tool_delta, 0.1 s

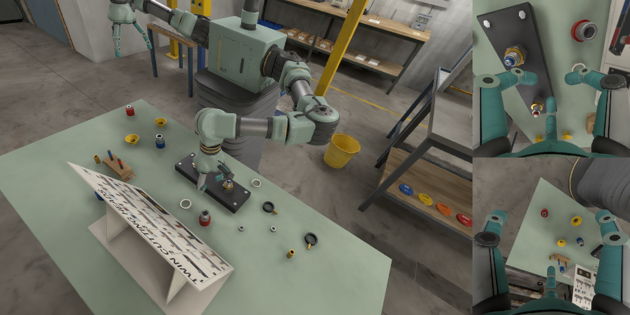R -389 375 941, 0 100 0, 80 0 -60, 142, tips 0 -82 147, 71 41 147, -71 41 147. L -16 585 458, 0 100 1, -31 0 -95, 47, tips 0 32 132, 27 -16 132, -27 -16 133. Base. Camera 685, 10 71 70, 99 -13 0

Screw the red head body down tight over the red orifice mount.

R500500500 L527541505500500452501t500500500i500500500m500500500
